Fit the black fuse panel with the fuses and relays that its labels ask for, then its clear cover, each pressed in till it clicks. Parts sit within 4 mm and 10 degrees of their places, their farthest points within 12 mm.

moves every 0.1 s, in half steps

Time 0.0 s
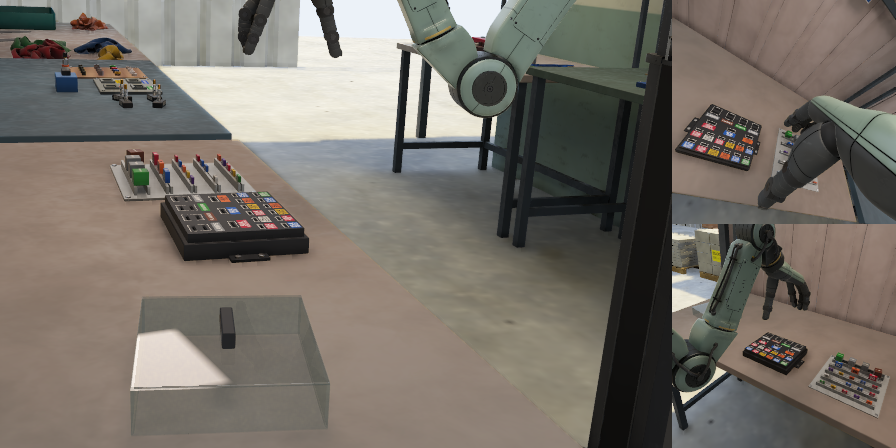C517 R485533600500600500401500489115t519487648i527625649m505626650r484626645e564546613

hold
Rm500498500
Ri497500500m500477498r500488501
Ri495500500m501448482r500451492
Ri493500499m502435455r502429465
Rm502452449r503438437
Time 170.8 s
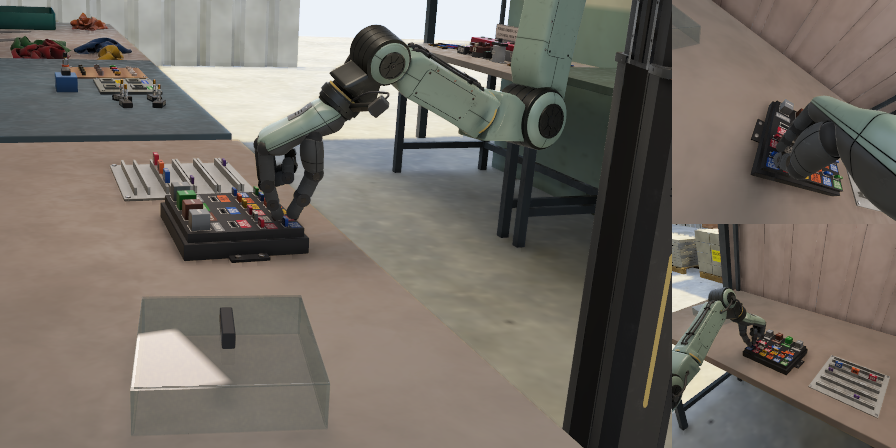C517 R486587556497600501401497489000t519542648i523567650m508554576r486551567e585557610

R479464530t501490501i498513499m500500507
R463468553500498500500i498509500m500496507r500499506
R451480572t500499500m500499506r500499507
R442492581500498500500m500498505r500499506
R440498585500496502500m500501504r500499505
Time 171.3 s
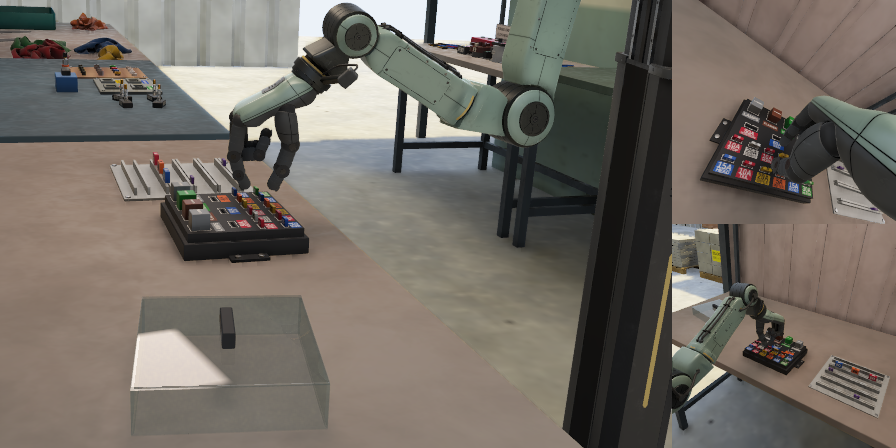C517 R474581573497600500401497487011t519535648i521578650m508552587r487548578e580557611

R442500585
R442500585500498502500m500501502
R442500585
R442500583500498502500
R442500583
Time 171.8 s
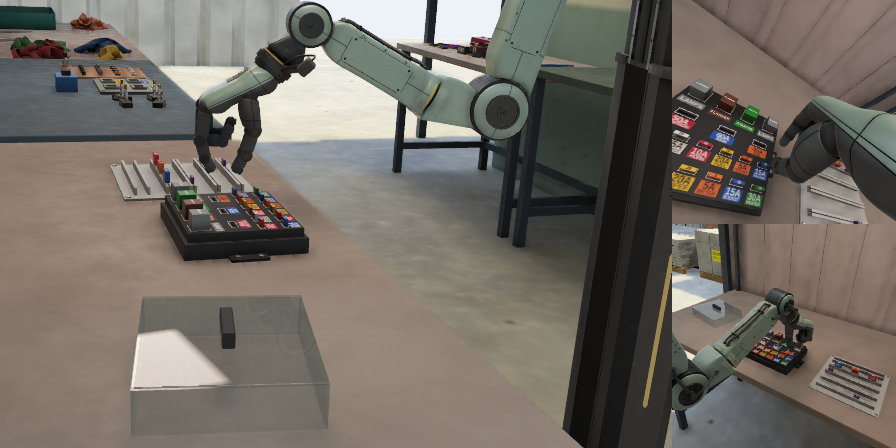C517 R458581597496600499401496485011t519535648i521578650m508552589r487548580e571555614

R442500585
R442500585502498502500
R442500583
R442500583500498502500
R442498583500498502500
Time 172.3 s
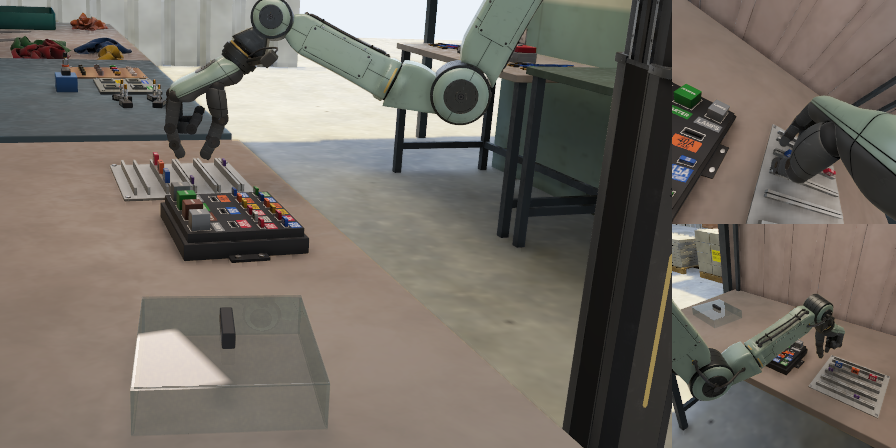C517 R442581620496600499402496483011t519535648i521578650m508552589r487548580e556551621

R442498585500498502500
R442500585500498500500
R444502581500498502500
R449508572
R458516560
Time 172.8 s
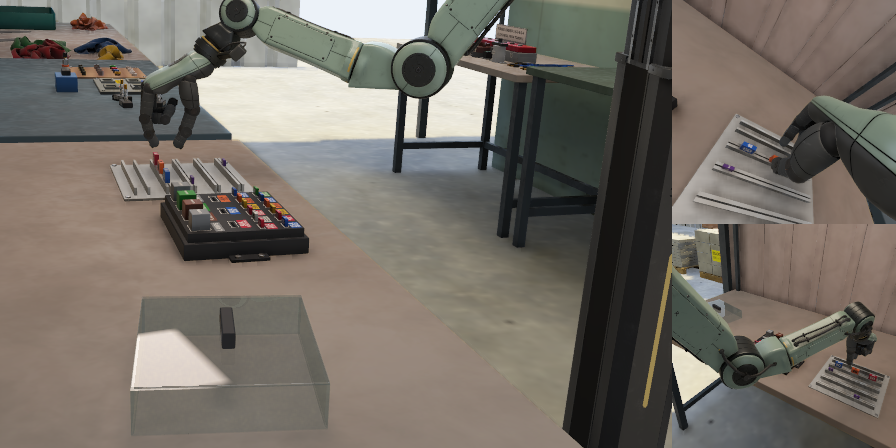C517 R427582642495600498402495481011t519535648i521578650m508552589r487548580e541542631

R474522538
R491522515
R498514502
R500504498502498500500
hold
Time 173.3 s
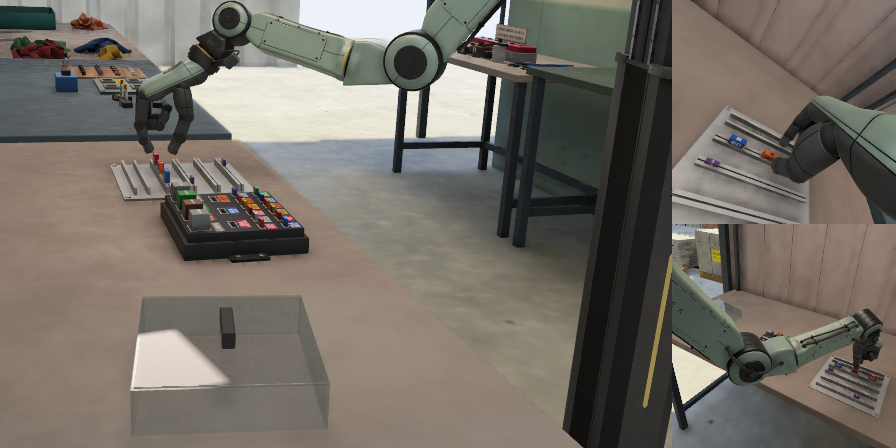C517 R424586645495600499402495480011t519535648i521578650m508552589r487548580e538539633

R500500498500500500500
R500502498i500499500
R500514496t500504500i500496500
R501524494
R501528494i500496500
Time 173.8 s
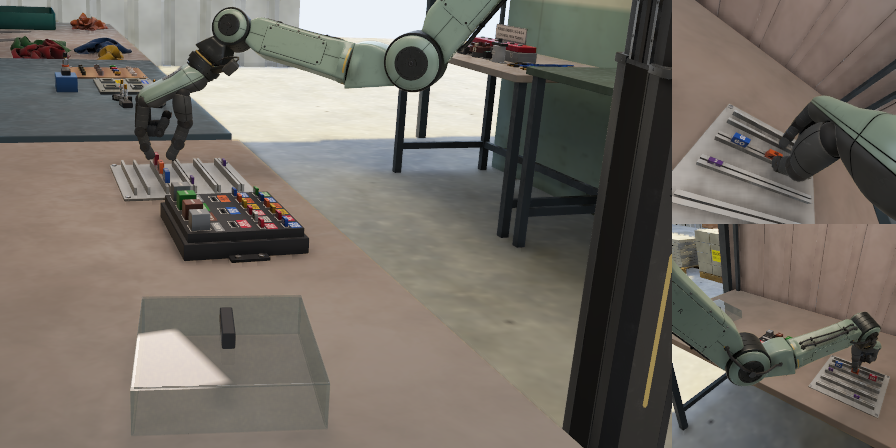C517 R424590644495600499402495480007t519538648i521575650m508553589r487548580e538540633

R500524496t500503500i500496500
R502516498t500503500i501496500
R502508500t500503500i501495500
Rt500503500i501495500
Rt500503500i500496500
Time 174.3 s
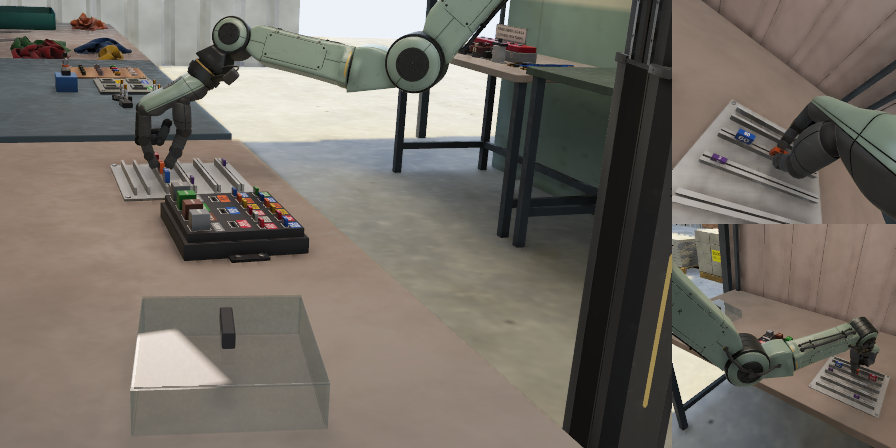C517 R425593644495600499402495480000t520542648i522568650m508553589r487548580e539540633

Rt500503500i500495500
Rt500499500i500499500
R500502500t500505499i501494498m500500499r500500499
R500502500t501511496i502489495m500500496r500500496
Rt501515495i502486494
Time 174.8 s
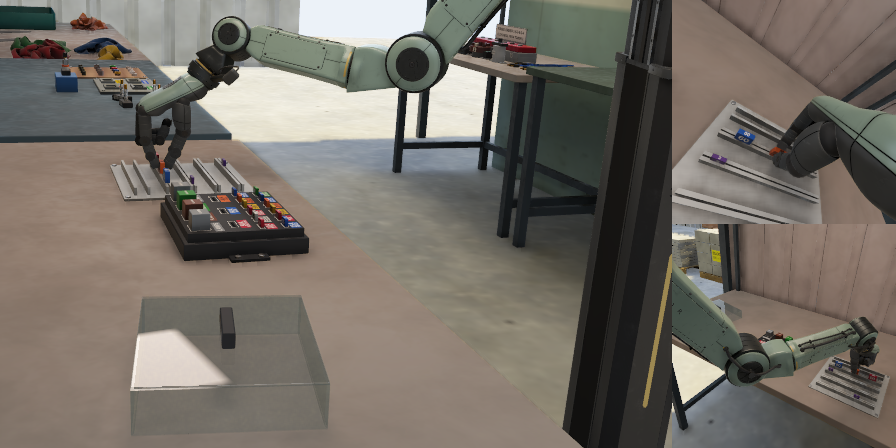C517 R424593644495600499402495480000t520543648i522566650m508553587r487548577e539540633

Rm500500496r500500496
R500496500i502486495m500500496r500500497
R500484500m500500496r500500497
R500466498m500500496r500501497
R507444489m500500496r500501497
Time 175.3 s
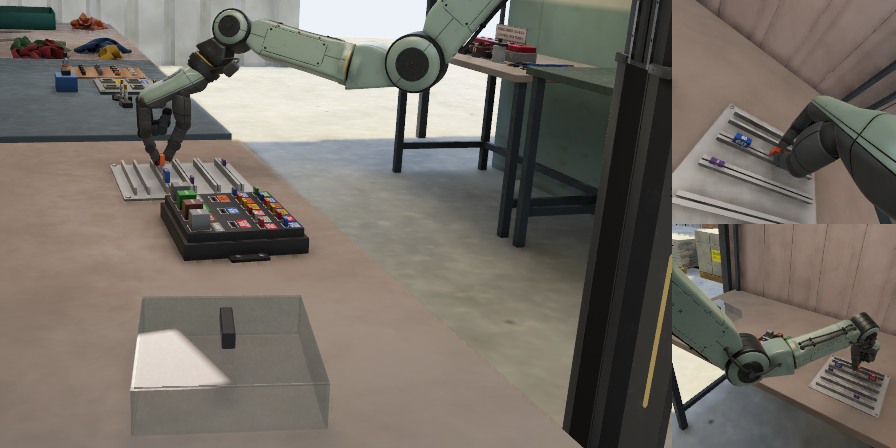C517 R425588644495600499402495480000t519544648i522566650m508553581r487549572e539540633

R514430475
R527440448t502514496m500500497r500501497
R539460425m500501497r500501497
R547482412500500498500
R549494408m500501498r500501498
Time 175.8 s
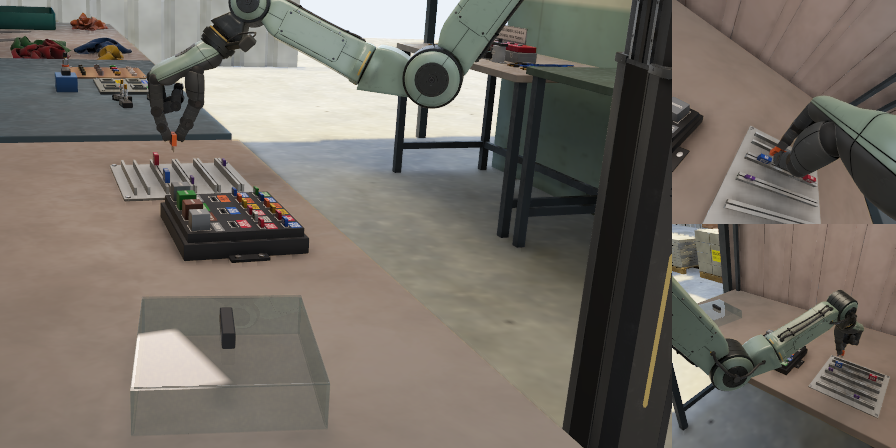C517 R434576626495600499402495481000t519544648i522566650m508554576r487550568e545545626

R551500408
R551502408500500496500
R549502410
R549500410
R549504410
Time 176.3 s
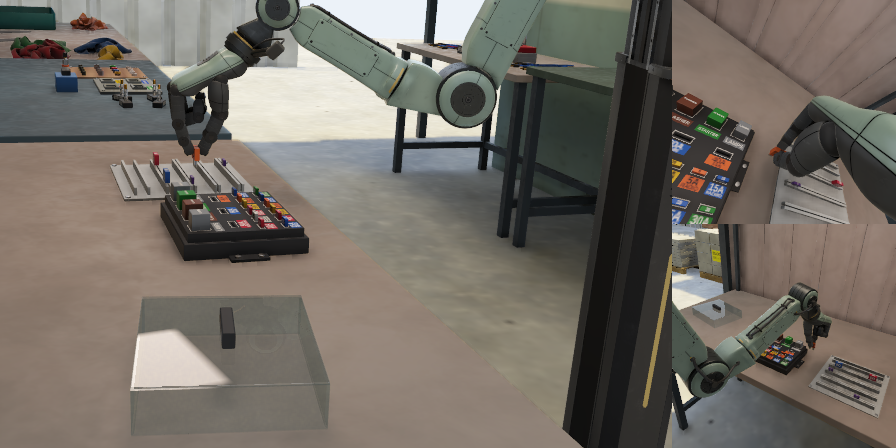C517 R447576604496600500402496481000t519544648i522566650m508554576r486551567e557551616

R547508412
R541518426500500498500
R532530443
R517534467
R507528489
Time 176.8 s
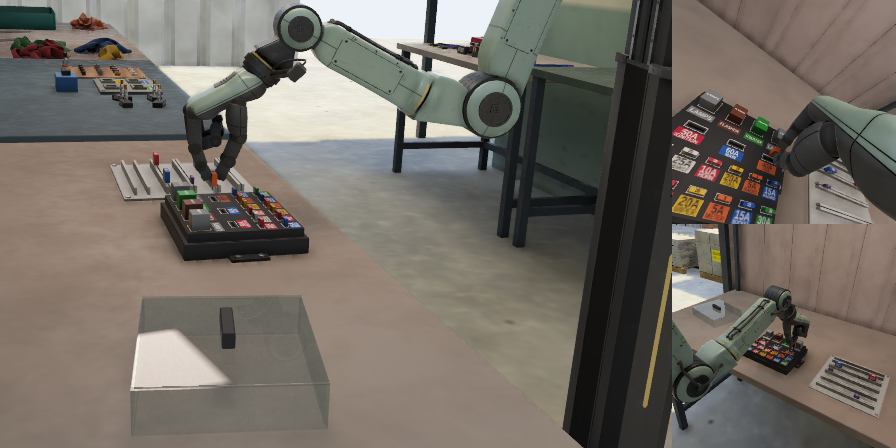C517 R456583586497600500402497481000t519544648i522566650m508554576r486551567e566554612

R502516498
hold
hold
R500502500498498502500
R502504500498498504500
R502508502500500504500
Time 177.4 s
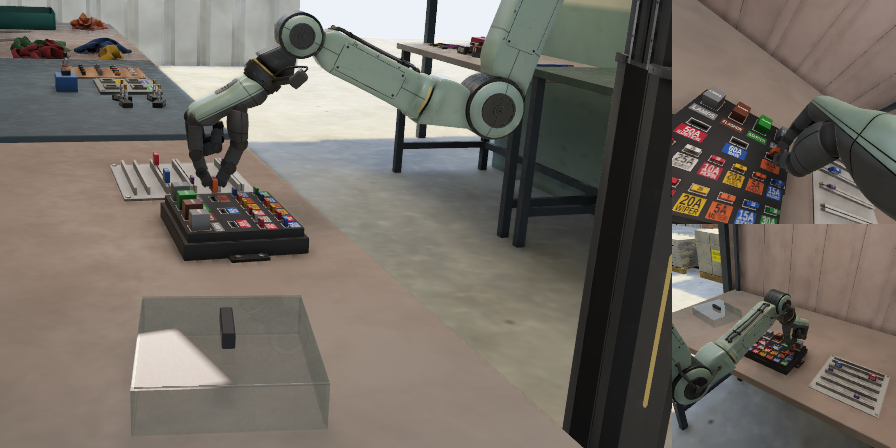C517 R457585586496600499402496480000t519544648i522566650m508554576r486551567e568555612

R500508502500500502500
R500508500
R500508500
R502512500
R502514500
